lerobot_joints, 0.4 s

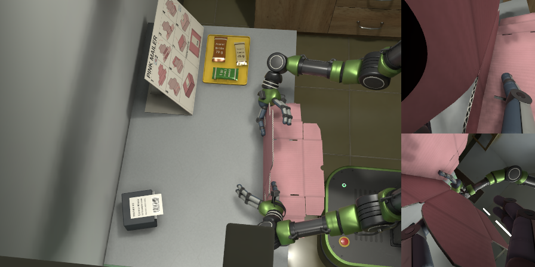R joints 12 13 66 62 -80 -151, 519 -92 139, -23 97 -6, -70 -13 70, 92, tips 0 -55 145, 12 54 147, -12 54 147. L joints 11 16 54 51 -98 -31, 564 110 42, 48 -78 -40, -87 -35 -36, 125, tips 0 73 146, 12 -69 148, -12 -69 148. Torso joints 697. Base. Camera 594 726 1831, 10 -41 -91, -99 -11 -6
{"right_j1.pos": 12.3, "right_j2.pos": 13.2, "right_j3.pos": 66.0, "right_j4.pos": 61.6, "right_j5.pos": -79.5, "right_j6.pos": -151.5, "right_grip.pos": 73, "right_thumb_x.pos": 0.0, "right_thumb_y.pos": -55.4, "right_thumb_z.pos": 145.4, "right_index_x.pos": 11.5, "right_index_y.pos": 54.0, "right_index_z.pos": 146.8, "right_middle_x.pos": -11.5, "right_middle_y.pos": 54.0, "right_middle_z.pos": 146.8, "left_j1.pos": 11.4, "left_j2.pos": 15.8, "left_j3.pos": 54.4, "left_j4.pos": 50.8, "left_j5.pos": -98.4, "left_j6.pos": -31.3, "left_grip.pos": 99, "left_thumb_x.pos": 0.0, "left_thumb_y.pos": 72.8, "left_thumb_z.pos": 146.5, "left_index_x.pos": 11.5, "left_index_y.pos": -69.4, "left_index_z.pos": 147.5, "left_middle_x.pos": -11.5, "left_middle_y.pos": -69.4, "left_middle_z.pos": 147.5, "t1.pos": 696.7, "forward.pos": 0.0, "left.pos": 0.0, "turn_left.pos": 0.0}

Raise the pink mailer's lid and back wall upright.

{"right_j1.pos": 12.2, "right_j2.pos": 13.3, "right_j3.pos": 66.1, "right_j4.pos": 61.4, "right_j5.pos": -79.6, "right_j6.pos": -151.1, "right_grip.pos": 73, "right_thumb_x.pos": 0.0, "right_thumb_y.pos": -54.7, "right_thumb_z.pos": 145.5, "right_index_x.pos": 11.5, "right_index_y.pos": 54.2, "right_index_z.pos": 146.5, "right_middle_x.pos": -11.5, "right_middle_y.pos": 54.2, "right_middle_z.pos": 146.5, "left_j1.pos": 11.0, "left_j2.pos": 14.6, "left_j3.pos": 55.6, "left_j4.pos": 48.0, "left_j5.pos": -95.5, "left_j6.pos": -33.7, "left_grip.pos": 82, "left_thumb_x.pos": 0.0, "left_thumb_y.pos": 83.0, "left_thumb_z.pos": 141.7, "left_index_x.pos": 11.5, "left_index_y.pos": -33.4, "left_index_z.pos": 152.5, "left_middle_x.pos": -11.5, "left_middle_y.pos": -33.4, "left_middle_z.pos": 152.5, "t1.pos": 695.5, "forward.pos": 0.0, "left.pos": 0.1, "turn_left.pos": 0.0}
